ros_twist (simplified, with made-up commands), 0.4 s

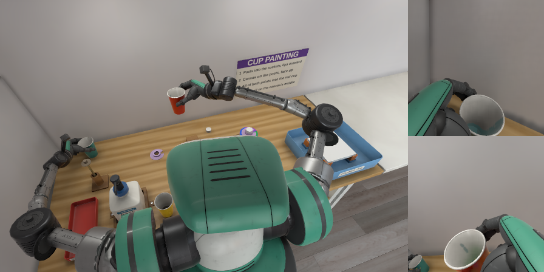R 582 4 332, 13 83 -54, 99 -15 1, 53, tips 15 11 124, 24 80 126, 6 79 125, -10 43 55, -22 42 51. L 713 461 68, 47 -60 -65, -79 -61 -1, 67, tips 15 -5 124, 24 -87 126, 7 -87 125, -10 -42 57, -22 -41 52. Base. Camera -126 97 848, 67 -18 -72, -29 -96 -3

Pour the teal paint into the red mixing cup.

right_twist: {linear: {x: -0.069, y: -0.228, z: -0.041}, angular: {x: -0.06, y: 0.01, z: -0.21}}
right_gripper: {position: 0.038}
right_thumb: {thumb_x: 0.000, thumb_y: 0.000, thumb_z: 0.000}
right_index: {index_x: 0.000, index_y: 0.000, index_z: 0.000}
right_middle: {middle_x: 0.000, middle_y: 0.000, middle_z: 0.000}
right_ring: {ring_x: 0.000, ring_y: 0.000, ring_z: 0.000}
right_little: {little_x: 0.000, little_y: 0.000, little_z: 0.000}
left_twist: {linear: {x: -0.019, y: 0.023, z: 0.031}, angular: {x: 0.00, y: 0.00, z: 0.00}}
left_gripper: {position: 0.088}
left_thumb: {thumb_x: 0.000, thumb_y: 0.009, thumb_z: 0.000}
left_index: {index_x: 0.000, index_y: -0.012, index_z: 0.000}
left_middle: {middle_x: 0.000, middle_y: -0.014, middle_z: 0.000}
left_ring: {ring_x: 0.000, ring_y: 0.003, ring_z: 0.012}
left_little: {little_x: 0.003, little_y: 0.005, little_z: 0.015}
cmd_vel: {linear: {x: 0.000, y: 0.000}, angular: {z: 0.000}}
